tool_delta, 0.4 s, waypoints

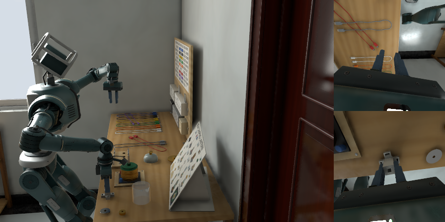R -278 762 1341, 0 100 0, 19 0 -98, 24. L -335 524 1988, 0 100 0, -99 0 14, 27. Base. Camera 805, 0 29 96, 100 1 0

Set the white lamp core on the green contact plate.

R517478379500500502494 L500500500500500500500 B500500500
